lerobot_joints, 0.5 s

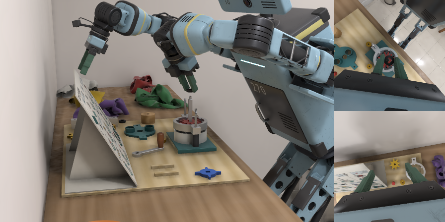R joints 137 16 -92 52 84 -81 -139, 739 -174 261, 46 -4 -89, -10 -100 -1, 86. L joints 143 20 -104 92 142 -84 91, 417 22 207, -45 -22 -87, -45 89 1, 27. Torso joints 370. Base. Camera 1023 1486 536, -33 -91 -25, -94 34 -1
{"right_j1.pos": 136.8, "right_j2.pos": 16.5, "right_j3.pos": -92.2, "right_j4.pos": 51.6, "right_j5.pos": 83.7, "right_j6.pos": -81.1, "right_j7.pos": -138.8, "right_grip.pos": 78, "left_j1.pos": 143.5, "left_j2.pos": 20.4, "left_j3.pos": -103.5, "left_j4.pos": 91.7, "left_j5.pos": 142.2, "left_j6.pos": -84.0, "left_j7.pos": 91.4, "left_grip.pos": 24, "t1.pos": 369.6, "forward.pos": 0.0, "left.pos": 0.0, "turn_left.pos": 0.0}

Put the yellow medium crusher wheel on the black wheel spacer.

{"right_j1.pos": 126.1, "right_j2.pos": 20.7, "right_j3.pos": -93.6, "right_j4.pos": 54.5, "right_j5.pos": 78.6, "right_j6.pos": -67.3, "right_j7.pos": -143.6, "right_grip.pos": 78, "left_j1.pos": 143.1, "left_j2.pos": 20.6, "left_j3.pos": -103.6, "left_j4.pos": 91.9, "left_j5.pos": 141.8, "left_j6.pos": -83.6, "left_j7.pos": 91.3, "left_grip.pos": 1, "t1.pos": 368.9, "forward.pos": 0.1, "left.pos": 0.2, "turn_left.pos": 0.0}
